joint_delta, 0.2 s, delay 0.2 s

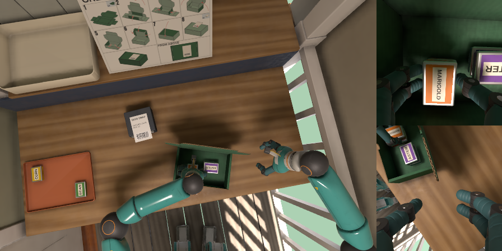R joints 105 61 -64 73 -76 87 -123, 617 -192 216, 8 29 -95, 94 -35 -3, 49, tips 0 -33 146, 12 32 147, -12 33 147. L joints 89 39 -62 89 -112 89 -30, 555 65 43, 15 -1 -99, -10 -99 -1, 45, tips 0 32 146, 12 -31 147, -12 -30 147. Torso joints 421. Base. Camera 601 95 1089, 14 -1 -99, 2 -100 1

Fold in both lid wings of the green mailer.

R500500500501500500500501t500500500i500500500m500500500 L532513519514532536505511t500506500i500495500m500495500 B500500500
